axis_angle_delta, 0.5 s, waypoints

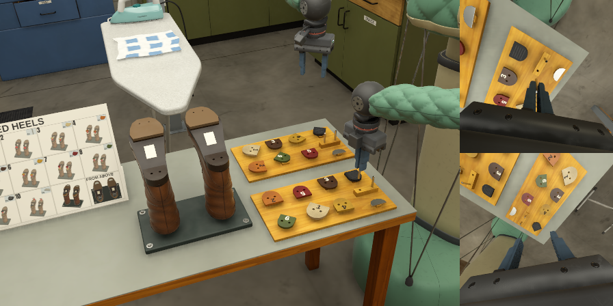R 415 -259 276, -1 0 -100, 47 -88 0, 55. L 511 28 118, 0 0 -100, 8 100 0, 5. Base. Camera 1377 656 886, -46 -68 -57, -80 60 -7

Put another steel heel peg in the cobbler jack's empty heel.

right position: -1.7 4.8 -12.2; rotation: 0.00 -0.01 -1.00 23.3; gripper: 2.6
left position: 9.2 -4.6 12.3; rotation: 0.73 0.68 0.04 0.6; gripper: 0.0
base: 0.0 0.0 0.0
